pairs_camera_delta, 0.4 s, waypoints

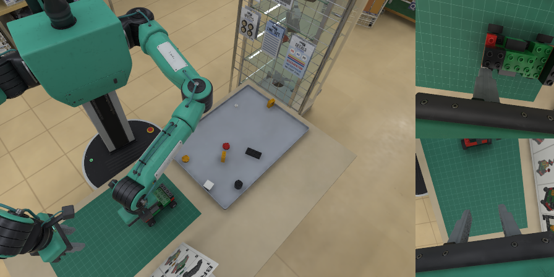R -361 272 713, 19 39 90, 68 61 -41, 46. L -212 262 882, -1 55 84, 73 -57 38, 0. Base. Camera 963, 1 -55 -84

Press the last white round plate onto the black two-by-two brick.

R: position x=+0 y=+0 z=+0 rotation rx=-0.1 ry=+0.0 rz=+0.0 | L: position x=+1 y=-5 z=-5 rotation rx=+0.0 ry=+0.0 rz=-0.1 | base forward=+0 left=+0 turn_left=+0.0
